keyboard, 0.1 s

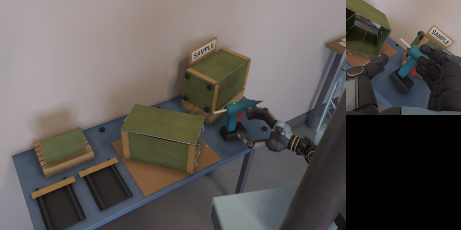R 310 826 906, -80 8 59, 49 -49 72, 69, tips 0 -47 176, 30 45 178, 0 45 178, -30 45 178. Base. Camera 986, 2 65 76, 100 -3 0

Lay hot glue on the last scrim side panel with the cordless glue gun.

> d4 f13 w4 k1 e5 j3
